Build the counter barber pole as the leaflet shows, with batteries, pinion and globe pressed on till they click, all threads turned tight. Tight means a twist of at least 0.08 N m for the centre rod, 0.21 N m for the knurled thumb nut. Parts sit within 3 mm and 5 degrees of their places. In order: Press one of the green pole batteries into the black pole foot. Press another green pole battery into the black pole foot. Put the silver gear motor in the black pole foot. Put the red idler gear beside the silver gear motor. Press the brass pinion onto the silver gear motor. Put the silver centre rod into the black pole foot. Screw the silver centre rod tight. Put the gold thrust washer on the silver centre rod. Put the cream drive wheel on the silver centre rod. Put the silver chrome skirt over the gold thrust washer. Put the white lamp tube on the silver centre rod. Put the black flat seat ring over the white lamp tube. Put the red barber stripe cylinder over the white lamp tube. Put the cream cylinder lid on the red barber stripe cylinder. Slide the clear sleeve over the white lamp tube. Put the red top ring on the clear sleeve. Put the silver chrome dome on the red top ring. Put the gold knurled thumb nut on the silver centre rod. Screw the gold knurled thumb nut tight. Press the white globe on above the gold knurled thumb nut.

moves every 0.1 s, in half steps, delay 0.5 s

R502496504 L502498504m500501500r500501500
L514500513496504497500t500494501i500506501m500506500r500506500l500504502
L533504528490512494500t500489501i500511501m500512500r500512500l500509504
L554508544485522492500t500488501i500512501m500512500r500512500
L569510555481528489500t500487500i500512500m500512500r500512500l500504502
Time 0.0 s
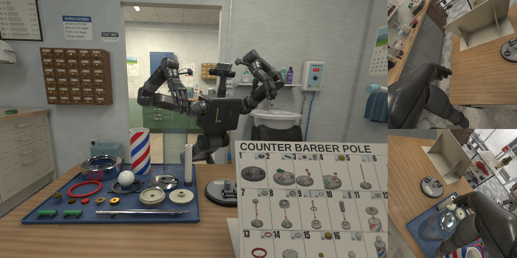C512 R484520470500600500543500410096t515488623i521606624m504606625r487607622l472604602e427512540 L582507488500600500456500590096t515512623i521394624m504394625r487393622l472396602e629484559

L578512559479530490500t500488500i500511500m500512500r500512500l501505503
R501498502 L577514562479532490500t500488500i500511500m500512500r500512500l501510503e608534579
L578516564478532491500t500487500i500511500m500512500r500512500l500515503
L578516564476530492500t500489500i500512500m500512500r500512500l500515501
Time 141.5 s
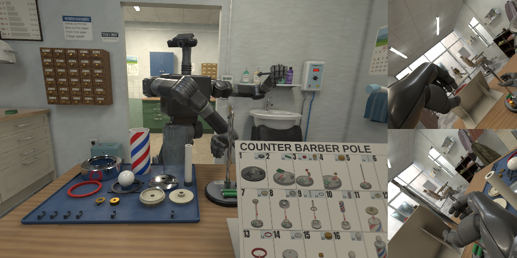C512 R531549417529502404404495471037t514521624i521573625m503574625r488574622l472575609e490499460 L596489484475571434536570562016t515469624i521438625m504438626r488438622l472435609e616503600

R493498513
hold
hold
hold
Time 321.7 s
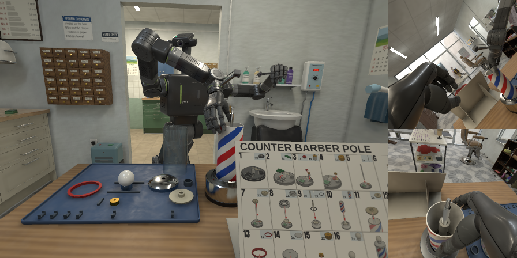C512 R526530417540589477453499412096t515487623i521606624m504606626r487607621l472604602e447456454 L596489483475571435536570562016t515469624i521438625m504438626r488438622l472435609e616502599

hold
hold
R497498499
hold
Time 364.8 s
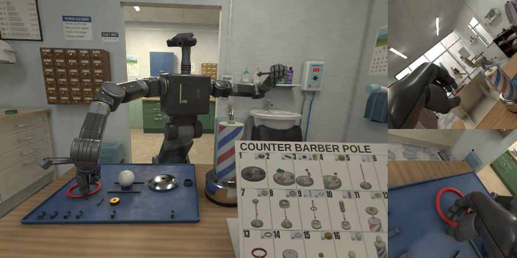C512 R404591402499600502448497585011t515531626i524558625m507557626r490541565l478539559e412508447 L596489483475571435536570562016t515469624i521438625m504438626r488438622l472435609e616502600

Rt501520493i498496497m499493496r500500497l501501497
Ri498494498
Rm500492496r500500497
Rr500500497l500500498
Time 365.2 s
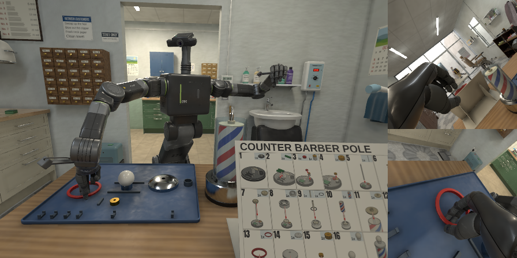C512 R404591402499600502448497585007t515532626i524554626m506554626r490541565l478539559e412508447 L596489484475571435536570562016t515469624i521438625m504438626r488438622l472435609e616502600

Rm500493497l500500498
Rr500500497l500500498
Rl500501498
R497494504r500501497l500501498
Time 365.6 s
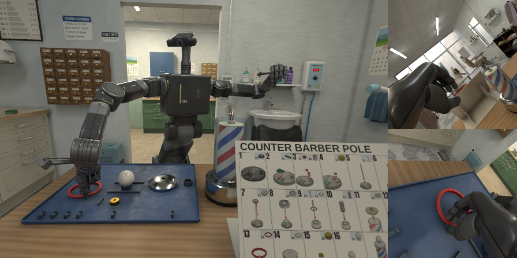C512 R404591402499600502448497585005t515534625i523554625m506554625r490541563l479540557e412508447 L596489483475571435536570562016t515469624i521438625m504438626r488438622l472435609e616502600

R497486504
R499472503500498500500r500501498l500501498
R504458503500496500500
R515434503500486500500
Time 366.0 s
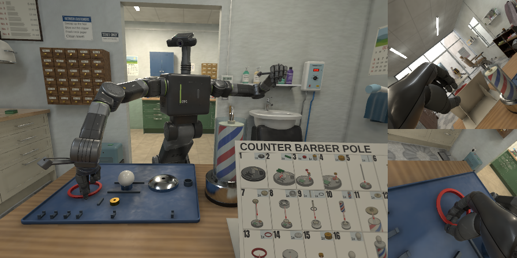C512 R404591402499600502448497585005t515534625i523554625m507554625r490541559l479540554e412508447 L596489483475571435536570562016t515469624i521438625m504438626r488438622l472435609e616502600

R530412505500472500500t501516495i499493497m499492496r499501499
R542392508500460500500
R546384510501454502500
R547382512501452502500e478428518
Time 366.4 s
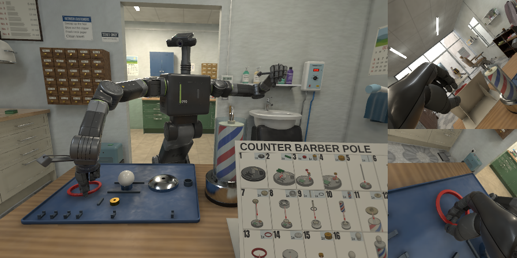C512 R404587402499600503447497585004t515535625i523554626m507554626r490542557l478541552e410505448 L595489483475571435536570562016t515469624i521438625m504438626r488438622l472435609e616502600

R548384511502452499500
R550382510502452499500
R550384510500454500500
R557388511501452502500
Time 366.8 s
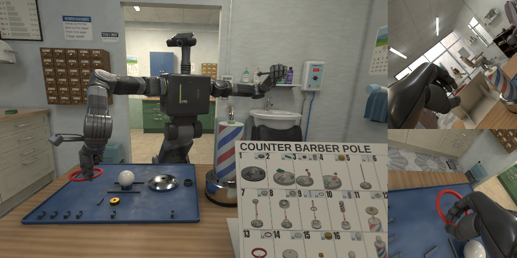C512 R411568403498600502429497570004t515535625i523554625m507554626r490542556l478542551e403492450 L595489483475571435536570562016t515469624i521438625m504438626r488438622l472435609e616502600

R563392513501450502500e510444511
R574398513502448499500e522436509
R582404514500448500500e530434509
R591416519500446500500e537442506
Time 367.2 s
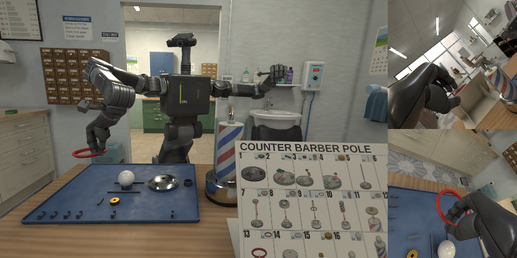C512 R420547405497600501411497545004t515535625i523554625m507554626r490542556l478542551e400481454 L595489483475571435536570562016t515469624i521438625m504438626r488438622l472435609e616502600

R598426519500446500500e542450503
R605436520502448499500
R612446521500448500500e561454500
R617458523500448500500e568448505
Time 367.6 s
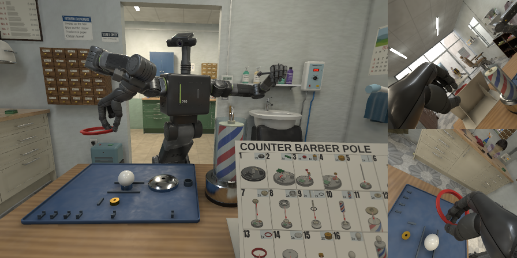C512 R435525407497600500400497508004t515535625i523554625m507554626r490542556l478542551e403469456 L595489483475571435536570562016t515469624i521438625m504438626r488438622l472435609e616502600

R619466522500450500500e571452506
R619474522502452499500e572466504
R620478524502452499500
R620482524499452498500
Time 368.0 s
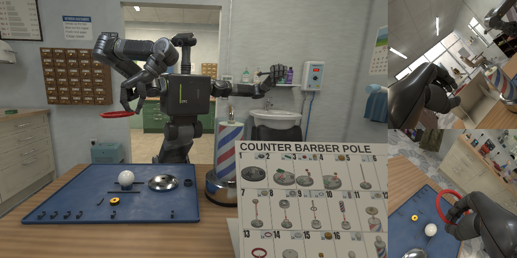C512 R456513411496600499404496473004t515535625i523554625m507554626r490542556l478542551e412460456 L595489483475571435536570562016t515469624i521438625m504438626r488438622l472435609e616502600

R619482522499452498500
R619484522499454498500
R619486522500454500500
R619488522499454498500
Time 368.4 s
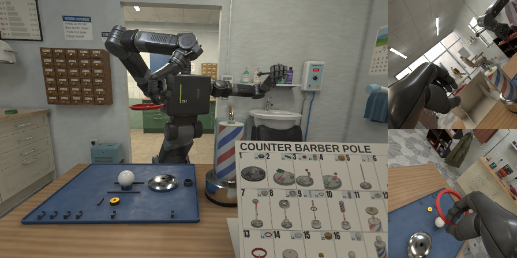C512 R479509415496600499417496444004t515535625i523554625m507554626r490542556l478542551e427453456 L596489484475571435536570562016t515469624i521438625m504438626r488438622l472435609e616502600

R622492523499452498500e575496511
R620496524501452497500e573500512
R619496522499452498500e574508509
R604502518499458498500e564520503
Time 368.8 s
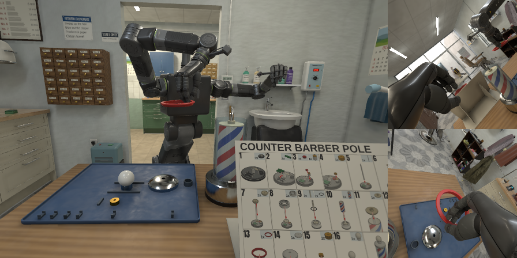C512 R500506418497600498435496424004t515535625i523554625m507554626r490542556l478542551e441451457 L596489484475571435536570562016t515469624i521438625m504438626r488438622l472435609e616502600

R582512516499468498500
R550528510501480497500
R521538505499490498500
R500546500
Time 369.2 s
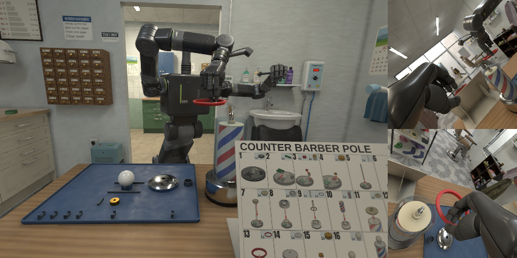C512 R523505422498600497461497408004t515535625i523554625m507554626r490542556l478542551e455452458 L596489484475571435536570562016t515469624i521438625m504438626r488438622l472435609e616502600

R496546500m499491495
R496534500
R498516501
hold
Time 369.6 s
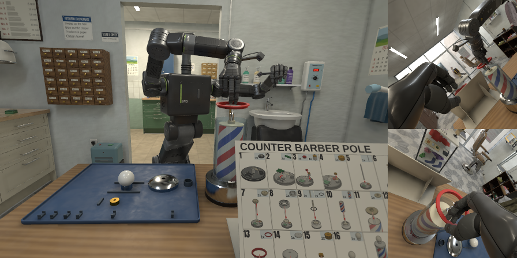C512 R536510425499600497477497403004t515535625i523554625m507554626r490542556l478542551e462456458 L596489484475571435536570562016t515469624i521438625m504438626r488438622l472435609e616502600

hold
hold
hold
hold
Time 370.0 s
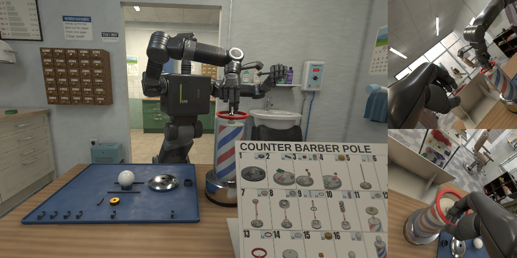C512 R535517424499600497477496403004t515535625i523554625m506554625r490542556l478542551e463458456 L596489483475571435536570562016t515469624i521438625m504438626r488438622l472435609e616502600

R496498500
R494496501
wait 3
R496502502504500498500
R496506500505500497500
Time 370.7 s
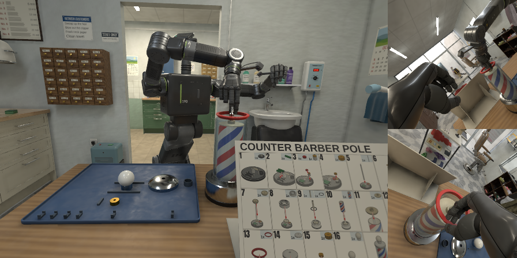C512 R535517424499600497477496403004t515535625i523554625m506554625r490542556l478542551e462458456 L596489483475571435536570562016t515469624i521438625m504438626r488438622l472435609e616502600

R495508498
R495506498
R496506500497500499500
R496508502494500501500
R497508504490500503500
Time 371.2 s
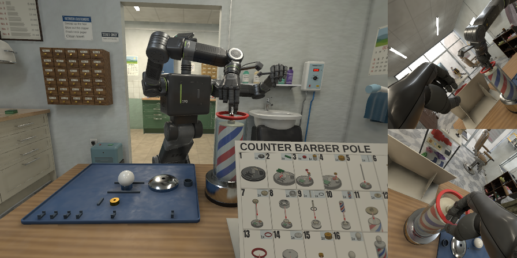C512 R535517425500600499477499403004t515535625i523554625m506554625r490542556l478542551e462459456 L596489484475571435536570562016t515469624i521438625m504438626r488438622l472435609e616502600

R499508503490500503500
R499506503492500502500
R497506504494500501500t500516495
R496504502
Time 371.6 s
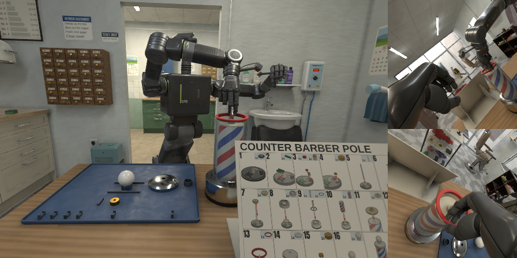C512 R535519424500600497477498403004t515535625i523554625m506554625r490542556l478542551e461459455 L596489483475571435536570562016t515469624i521438625m504438626r488438622l472435609e616502600

R496502502
hold
hold
hold
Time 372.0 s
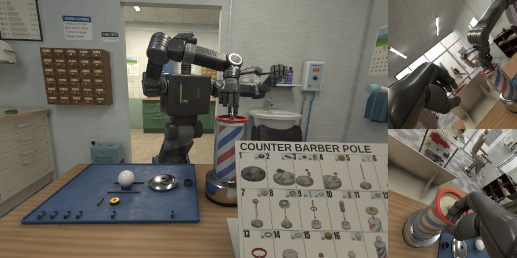C512 R535521425498600492477491403004t515535625i523554625m506554625r490542556l478542551e463459456 L596489484475571435536570562016t515469624i521438625m504438626r488438622l472435609e616502600

hold
Rt500508498i499497499m500496498
Rt500499500i500499500m500499500
Ri500501500m500501500
Rt500499500i500502500m500502500
Rt500499500i500503500m500502500
Rt500498500i500503500m500503500
Rt500495500i500506500m500507500r500499502l500499501
Rt500497499r500498506l501497503
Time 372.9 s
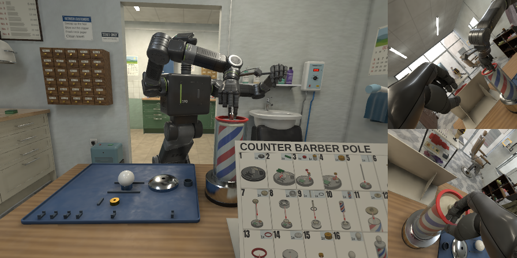C512 R535521425498600491477491403007t515533625i523555625m507555626r490542556l478542551e463459456 L596489484475571435536570562016t515469624i521438625m504438626r488438622l472435609e616502600

Rt500499499i500504500l501498505
Rt500501500
Rt500501500r500500502l500500502
Rm499501499r500500502l500500502
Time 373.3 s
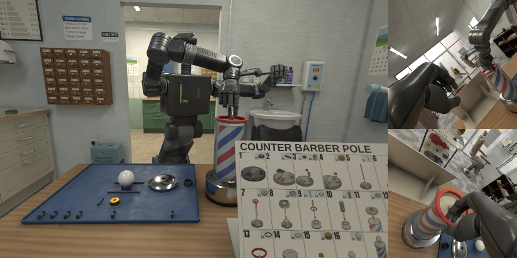C512 R535521425498600491477491403016t515530625i523560625m507560626r490542557l478541552e463459456 L596489484475571435536570562016t515469624i521438625m504438626r488438622l472435609e616502600

hold
Rr500500502
R497488499r500500502l501500502
R497472499
R498458501
